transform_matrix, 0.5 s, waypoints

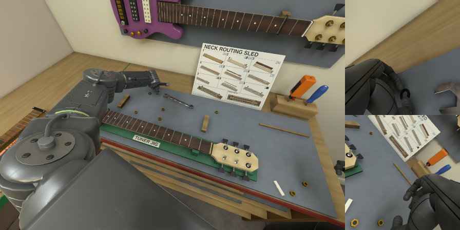R 461 -319 183, 0 0 -100, 88 48 0, 18, tips 14 18 90, 14 61 91, 5 36 62, -8 34 55, -18 33 50. L 615 487 10, 0 0 -100, -79 -61 0, 7, tips 15 -24 91, 15 -51 92, 5 -37 60, -8 -34 53, -18 -32 49. Base. Head 33 52. Camera 116 41 617, 51 34 -79, 55 -84 0
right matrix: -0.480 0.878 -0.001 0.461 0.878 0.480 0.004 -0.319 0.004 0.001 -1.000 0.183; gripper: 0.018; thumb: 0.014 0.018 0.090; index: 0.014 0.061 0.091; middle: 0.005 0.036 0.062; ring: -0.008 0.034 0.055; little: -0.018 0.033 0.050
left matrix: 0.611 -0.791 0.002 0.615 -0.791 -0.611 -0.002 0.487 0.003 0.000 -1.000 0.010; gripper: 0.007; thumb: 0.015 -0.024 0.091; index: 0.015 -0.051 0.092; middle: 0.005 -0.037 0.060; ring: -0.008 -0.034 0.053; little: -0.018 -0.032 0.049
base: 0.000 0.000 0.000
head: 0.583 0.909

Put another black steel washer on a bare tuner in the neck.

right matrix: -0.480 0.877 -0.001 0.461 0.877 0.480 0.004 -0.318 0.004 0.002 -1.000 0.183; gripper: 0.019; little: -0.018 0.033 0.049
left matrix: 0.499 -0.866 0.000 0.592 -0.866 -0.499 -0.001 0.431 0.001 0.001 -1.000 0.043; gripper: 0.000; thumb: 0.014 -0.028 0.089; index: 0.016 -0.044 0.090; middle: 0.005 -0.037 0.055; ring: -0.008 -0.034 0.050; little: -0.017 -0.032 0.045
